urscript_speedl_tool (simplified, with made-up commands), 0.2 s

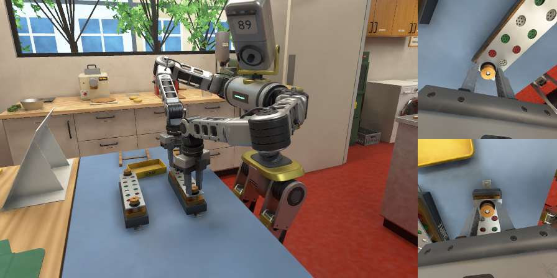R -132 429 1016, 0 100 0, 85 0 52, 35. L -53 431 805, 0 100 0, 68 0 73, 35. Base. Camera 513, 0 31 95, 100 1 0

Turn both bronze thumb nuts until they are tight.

right: speedl(in_tool([0.012, 0.001, -0.081, 0.00, 0.00, -0.10]), a=5)
right: rq_move(174)
left: speedl(in_tool([-0.010, -0.005, -0.082, 0.03, -0.03, -0.10]), a=5)
left: rq_move(161)
set_base([0.000, 0.000, 0.00])
